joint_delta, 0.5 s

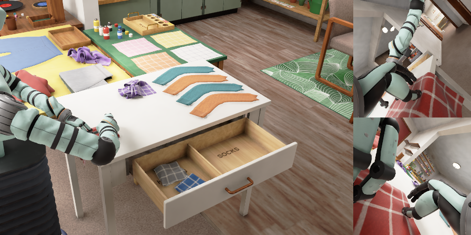R joints 57 42 -78 97 26 -11 44, 489 17 871, 22 42 -88, 41 78 47, 23, tips 13 21 104, 18 57 105, 4 57 105. L joints 27 41 -60 122 17 -38 44, 368 -8 871, 27 -39 -88, -50 73 -47, 22, tips 11 -22 104, 18 -57 105, 3 -57 105. Torso joints 288. Base. Camera -34 -1321 1853, 46 70 -55, 84 -54 2

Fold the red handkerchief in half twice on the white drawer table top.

R497497500494497504498504t499496501i500501500m500500500 L497498498495496505499511t507511502m500499500 B500500500
